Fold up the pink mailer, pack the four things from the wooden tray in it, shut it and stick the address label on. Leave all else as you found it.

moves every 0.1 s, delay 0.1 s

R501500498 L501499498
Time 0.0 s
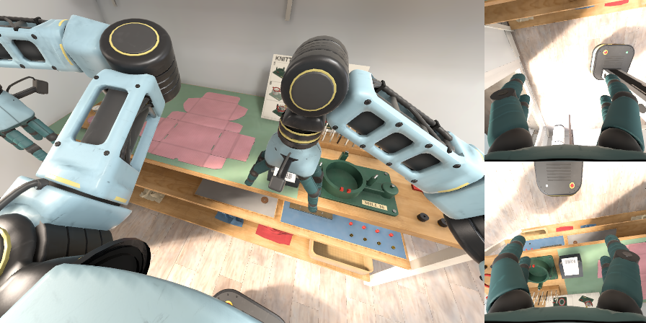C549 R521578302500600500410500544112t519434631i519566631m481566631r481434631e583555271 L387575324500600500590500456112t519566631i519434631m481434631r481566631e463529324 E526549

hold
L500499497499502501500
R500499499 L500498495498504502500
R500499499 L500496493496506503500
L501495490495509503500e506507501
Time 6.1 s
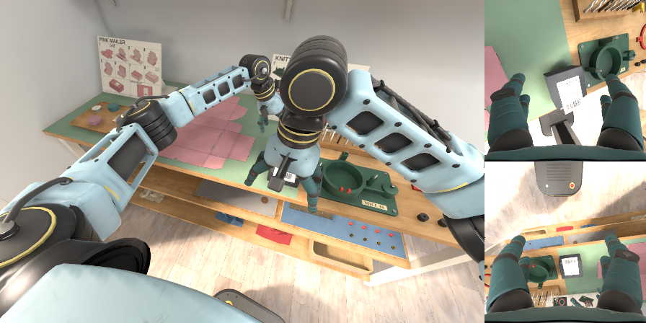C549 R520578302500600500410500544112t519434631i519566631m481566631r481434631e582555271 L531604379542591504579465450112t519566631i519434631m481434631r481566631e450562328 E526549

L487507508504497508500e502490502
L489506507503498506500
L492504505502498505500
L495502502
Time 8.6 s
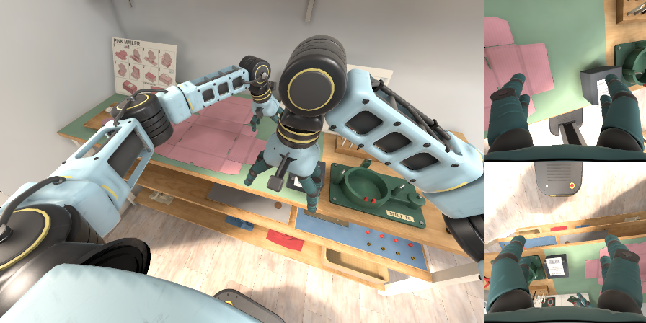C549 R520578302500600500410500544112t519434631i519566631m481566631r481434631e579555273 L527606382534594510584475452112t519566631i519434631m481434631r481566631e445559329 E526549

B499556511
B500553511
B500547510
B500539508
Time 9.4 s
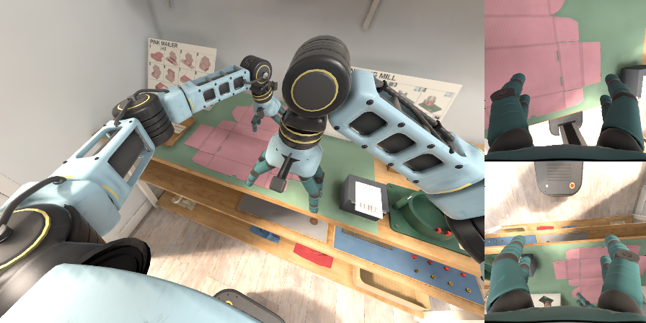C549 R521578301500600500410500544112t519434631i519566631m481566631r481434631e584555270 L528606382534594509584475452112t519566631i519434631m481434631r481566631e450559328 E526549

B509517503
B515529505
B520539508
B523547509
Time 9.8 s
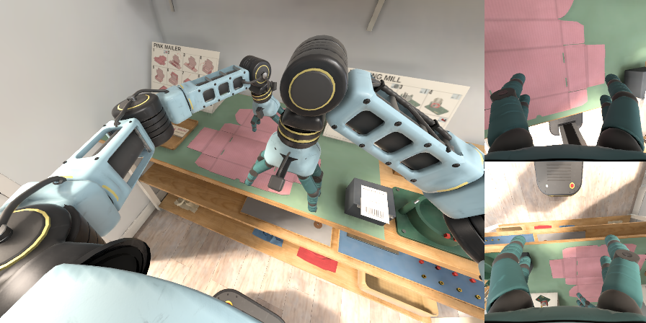C549 R520578302500600500410500544112t519434631i519566631m481566631r481434631e579555275 L526606383533594510584475452112t519566631i519434631m481434631r481566631e446559332 E526549

B526553510
B528556511
B528556511
B527554510
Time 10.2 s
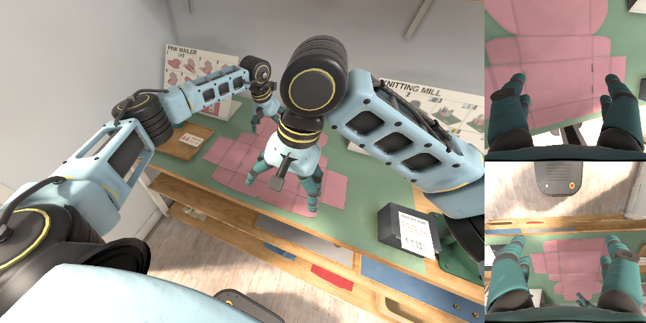C549 R520578302500600500410500544112t519434631i519566631m481566631r481434631e580555274 L527606382534594510584475452112t519566631i519434631m481434631r481566631e446559331 E526549

B525550510
B521544509
B517536507
B513525505
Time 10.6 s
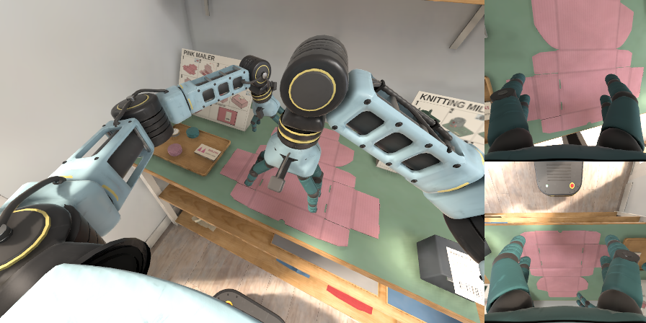C549 R520578301500600500410500544112t519434631i519566631m481566631r481434631e582555271 L527606382534594509584475452112t519566631i519434631m481434631r481566631e448559328 E526549

B507514503
hold
hold
hold
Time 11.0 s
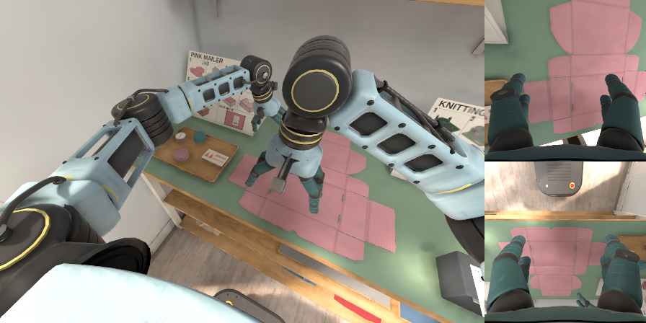C549 R521578301500600500410500544112t519434631i519566631m481566631r481434631e583555270 L527606382534594509584475452112t519566631i519434631m481434631r481566631e449559328 E526549

hold
hold
hold
hold
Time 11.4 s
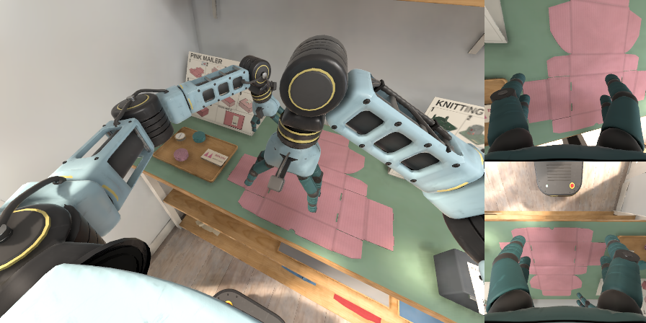C549 R520578302500600500410500544112t519434631i519566631m481566631r481434631e582555271 L527606382534594509584475452112t519566631i519434631m481434631r481566631e449559328 E526549

hold
hold
hold
hold
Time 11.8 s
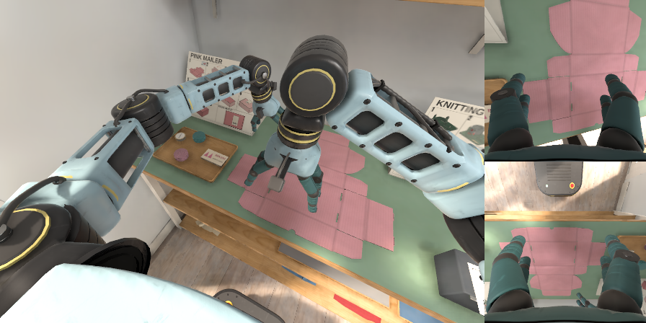C549 R520578302500600500410500544112t519434631i519566631m481566631r481434631e582555271 L527606382534594510584475452112t519566631i519434631m481434631r481566631e449559328 E526549

R500501499 L500501498
R501507498e500508500 L500507498e503508500
R501515498e501516500 L500515498e503515500
R501521498e501521500 L501521499e503521500
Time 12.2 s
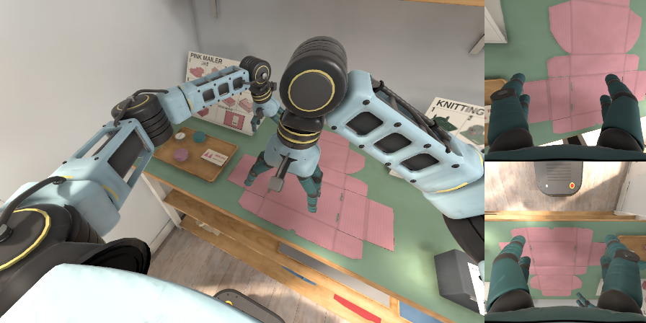C549 R520579302500600500410500544112t519434631i519566631m481566631r481434631e582556271 L527607382534594509584475452112t519566631i519434631m481434631r481566631e449560328 E526549

R500520499e500521500 L501520499e503522500
R500514499e500515500 L500513499e502516500
L500505498
hold
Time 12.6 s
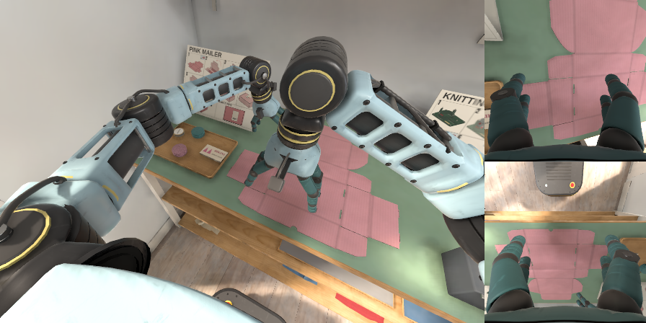C549 R520578302500600500410500544112t519434631i519566631m481566631r481434631e582555271 L527606382534594509584475452112t519566631i519434631m481434631r481566631e449559328 E526549

hold
hold
hold
E496500
E476502
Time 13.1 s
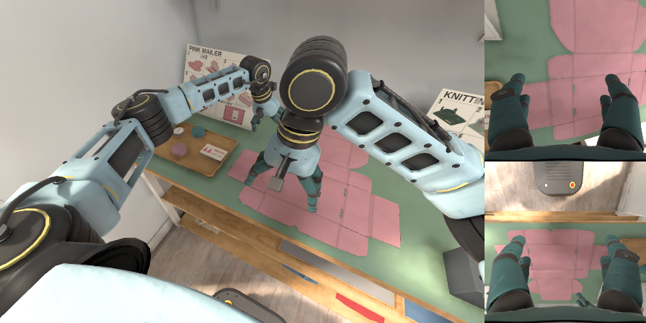C549 R520578302500600500410500544112t519434631i519566631m481566631r481434631e582555271 L527606382534594510584475452112t519566631i519434631m481434631r481566631e449559328 E526549

E447503
E420505
E410506
E421505
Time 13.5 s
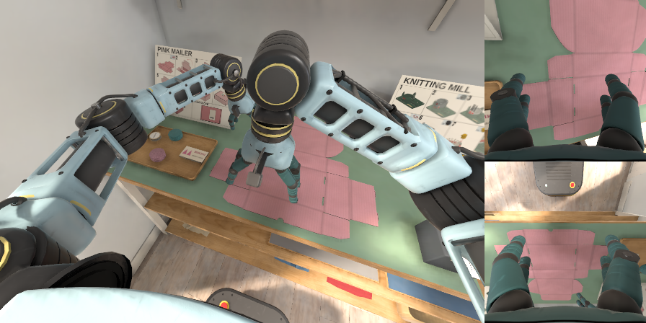C550 R503578305500600500403500522112t519434631i519566631m481566631r481434631e571555289 L491606385530594517593475472112t519566631i519434631m481434631r481566631e428559314 E513550

E450503
hold
hold
hold
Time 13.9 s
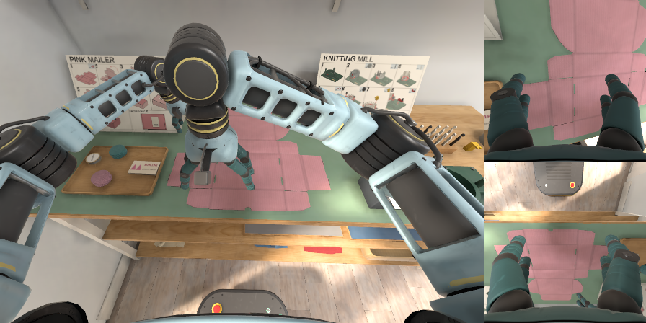C551 R487578304500600500400500500112t519434631i519566631m481566631r481434631e556554303 L457606379526594523597475494112t519566631i519434631m481434631r481566631e411559296 E500551

hold
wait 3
R500500501501500501500
R496503504502501503500
R491506510505502505500e503501500
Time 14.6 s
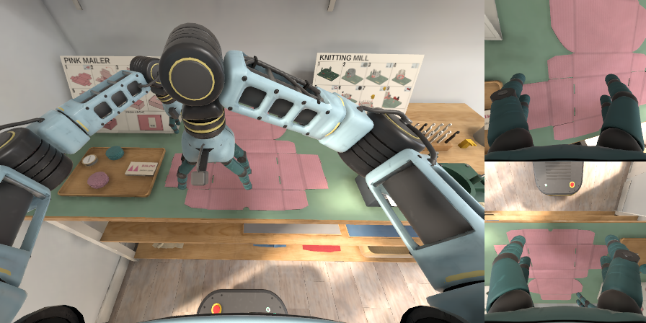C551 R486578304499600501400499500112t519434631i519566631m481566631r481434631e556555304 L457606379526594523597475494112t519566631i519434631m481434631r481566631e411559296 E500551

R486510517508503508500e506499500
R481512526512503512500e510496501
R478514534515502515500e513496500
R475514543520500518500e516498500
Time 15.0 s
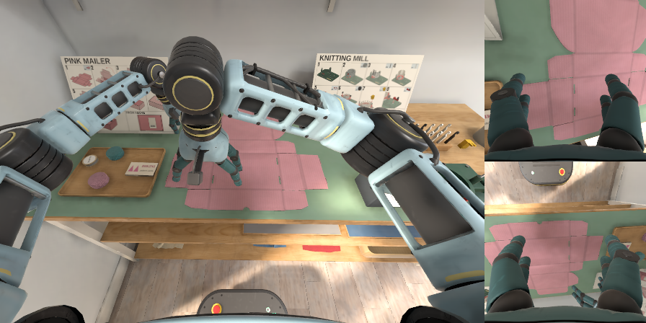C551 R480582313488598513401487503112t519434631i519566631m481566631r481434631e558553304 L457605379526594523597475494112t519566631i519434631m481434631r481566631e411558296 E500551

R474511550524498519500e516495500
R474509555528494521500e519497500 Le502502501
R475503559532490521500e521496499 Le502502501
R477498558536485520500e524495499
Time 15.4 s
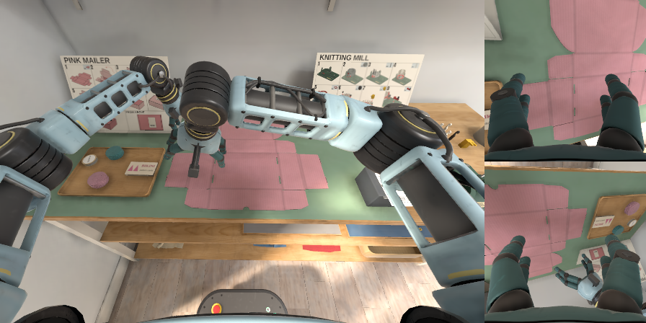C551 R469585332465585539406466491112t519434631i519566631m481566631r481434631e564552304 L457605379526594523597475494112t519566631i519434631m481434631r481566631e411558296 E500551

R480493552539479519500e526495498
R484490542541473516500e526496497
R487487529543466512500e527497496
R490486515546460508500e526497495
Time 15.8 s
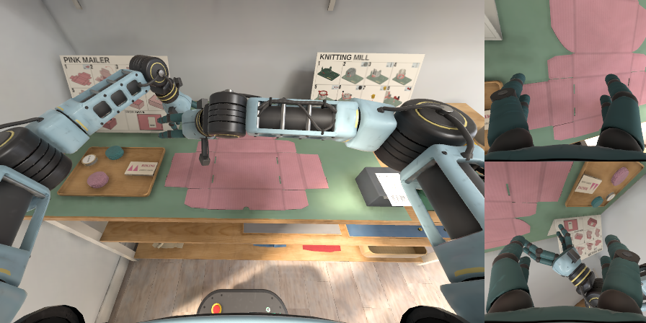C551 R462582349437553557423464448112t519434631i519566631m481566631r481434631e572550303 L457606379526594523597475494112t519566631i519434631m481434631r481566631e411558296 E500551

R494484503551455504500e526498494
R499481495557451498500
R505483492563451490500
R513488496566455484500e512506497
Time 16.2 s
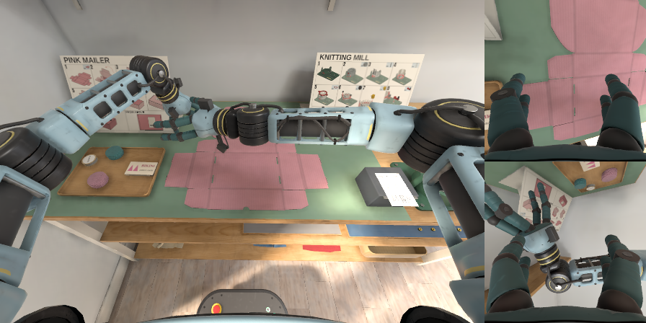C551 R459575349410521537465514407112t519434631i519566631m481566631r481434631e579549301 L457605379526594523597475494112t519566631i519434631m481434631r481566631e411558296 E500551

R521499504566460478500e507510498 Le503502501
R531513514563465473500e504512499 Le503501501
R542528525558470467500e502512499 Le503501501
R554539534551475462500e501511499 Le503502501
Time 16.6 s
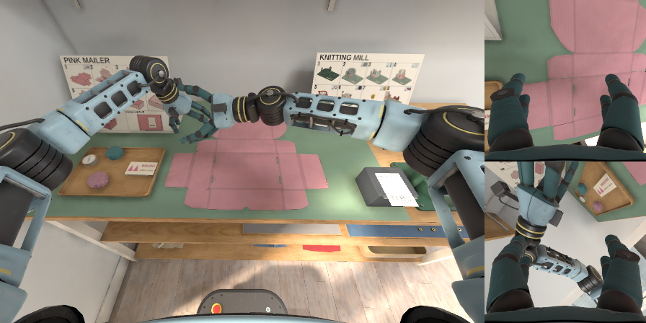C551 R468578353406530513517579441112t519434631i519566631m481566631r481434631e582552300 L457606379526594523597475494112t519566631i519434631m481434631r481566631e411559296 E500551

R565546540544479458500e499510500
R576549543536483455500e499509500
R585547544528487455500e499508500
R590543541521491456500e499504501
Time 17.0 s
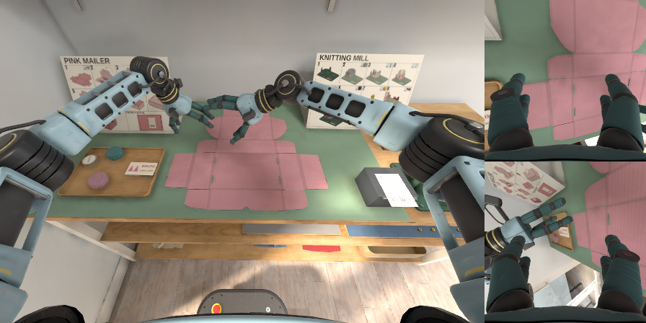C551 R493595367427567516566574489112t519434631i519566631m481566631r481434631e583556299 L457606379526594523597475494112t519566631i519434631m481434631r481566631e411560296 E500551

R590536535515494458500e499504500 Le502497502
R587528528510496461500e498503501
R580521521505498465500e496503501
R570515514502500471500e496503502
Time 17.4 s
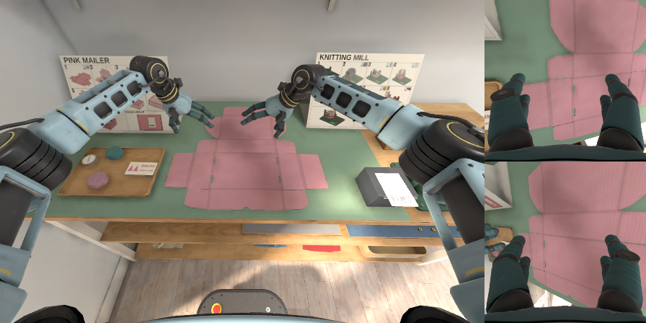C551 R524607378463590523593538503112t519434631i519566631m481566631r481434631e583557299 L457605379526594523597475494112t519566631i519434631m481434631r481566631e411558296 E500551

R557510509501501476500e497504500
R542507505500501482500
R526503502500500489500
R512501500500500494500
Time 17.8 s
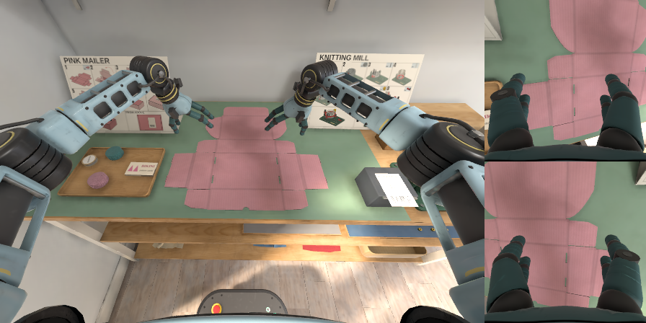C551 R541610381484596524599516503112t519434631i519566631m481566631r481434631e583558299 L457606379526594523597475494112t519566631i519434631m481434631r481566631e410559296 E500551

R504499499
hold
hold
hold
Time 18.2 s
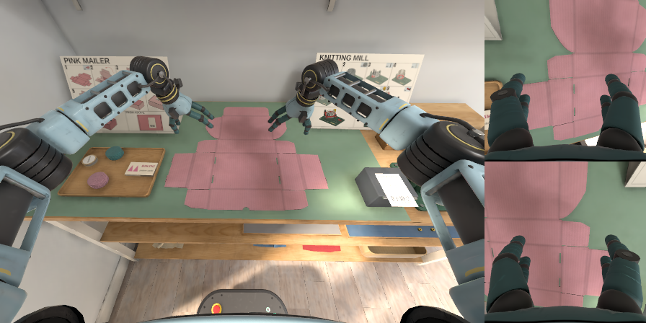C551 R542610381487596524599513503112t519434631i519566631m481566631r481434631e583557299 L457606379526594523597475494112t519566631i519434631m481434631r481566631e411559296 E500551

hold
R500499498
R500499497
hold
R500499498
hold
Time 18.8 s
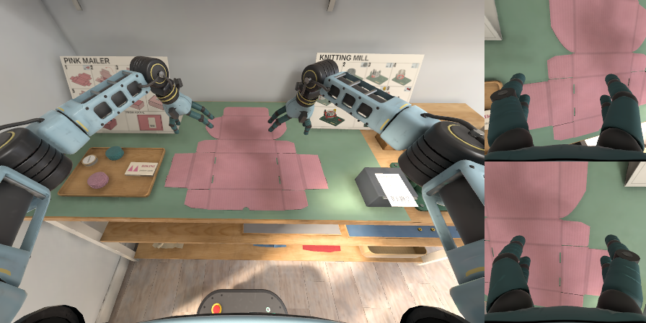C551 R542610381487596524599513503112t519434631i519566631m481566631r481434631e584557299 L457606379526594523597475494112t519566631i519434631m481434631r481566631e411559296 E500551

hold
R500505498 L500509502502500500500t500489500i500511500m500511500r500489500
R500514498 L500521505503501500500t500488500i500512500m500512500r500488500
R500535498 L500545507504501500500t500489500i500511500m500511500r500489500
R500550499 L499561507504501500500t500489499i500511499m500510499r500490499
R500544499 L499551504t500489500i500511500m500511500r500489500
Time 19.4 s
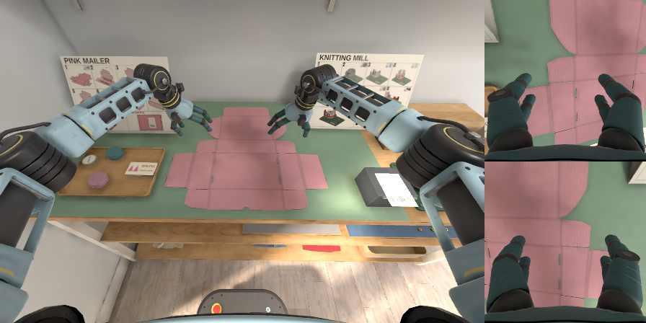C551 R542618381486596524599513502112t519434631i519566631m481566631r481434631e582562299 L457615381526593526597475492092t519554631i519445631m481445631r481555631e413564296 E500551

L500528501t500489500i500511500m500511500r500489500
R500507498501500501500 Lt500488500i500512500m500512500r500488500
L500501498t500488500i500512500m500511500r500489500
Lt500495500i500511500m500511500r500489500
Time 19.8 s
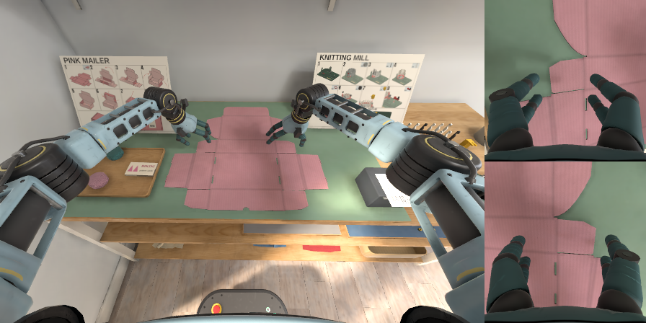C551 R542626381486596524599514503112t519434631i519566631m481566631r481434631e582564298 L457626382526593527596475492065t519540631i519458631m481458631r481542631e414567295 E500551

Lt500495500i500505500m500505500r500495500
Li500504500m500504500r500496500
R500501499 L500501499t500494499i500506499m500506499r500494499
R500510499 L500510499t500499500i500502500m500502500r500498500
